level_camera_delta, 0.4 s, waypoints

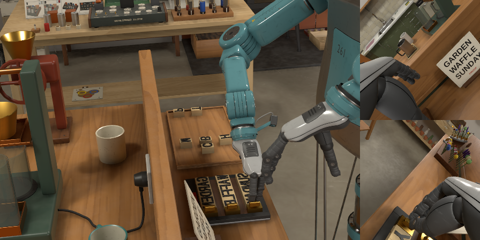R 142 792 1172, 0 100 -2, 10 -2 -100, 0, tips 15 41 124, 21 50 125, 4 50 125. L 186 541 867, 0 100 0, 100 0 2, 96, tips 15 12 123, 21 -106 124, 4 -106 125. Base. Camera 853, -2 44 90, 100 5 0

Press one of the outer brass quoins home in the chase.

R500514500501500500500t501508497i499494498m500498499 L500500501 B500500500
